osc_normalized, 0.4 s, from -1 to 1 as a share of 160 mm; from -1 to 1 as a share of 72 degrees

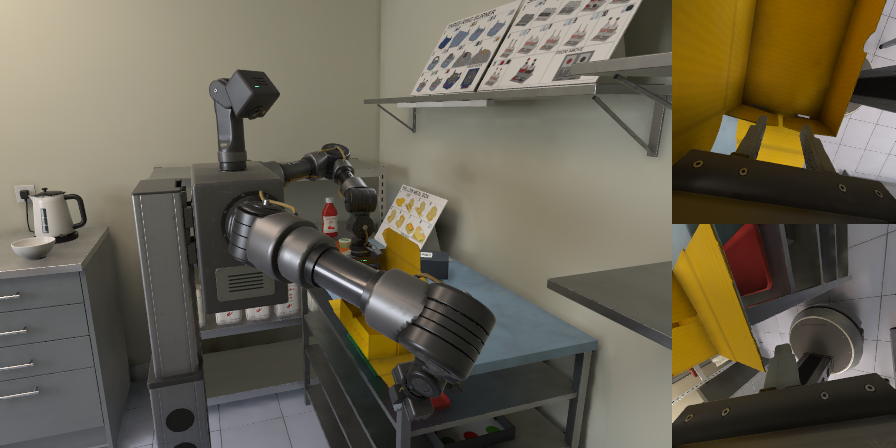R 359 -249 825, -1 62 -79, 0 -79 -62, 0. L 422 150 929, -1 -14 -99, -100 1 1, 47. Base. Camera -38 -1055 1479, 29 92 -25, 95 -30 -1

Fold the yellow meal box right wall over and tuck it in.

[-0.002, 0.154, 0.116, 0.015, 0.002, -0.002, 1.00, 0.000, 0.000, 0.000, 0.000, 0.000, 0.000, 0.17, 0.000, 0.000, 0.000]
